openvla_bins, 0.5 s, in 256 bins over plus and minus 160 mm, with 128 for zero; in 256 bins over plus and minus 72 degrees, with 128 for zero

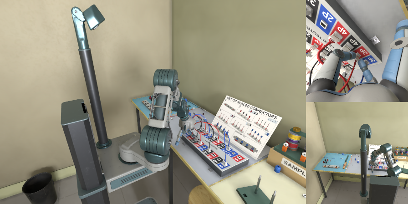R 263 217 1123, 40 74 54, -44 -36 82, 14, tips 0 -16 157, 124 0 138, 0 17 157, -130 0 132. Base. Camera 731, -5 -91 -40

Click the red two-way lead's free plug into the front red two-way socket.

127 126 127 127 128 129 30 128 128 128 128 128 128 128 128 128 134 128 134 128 128 128
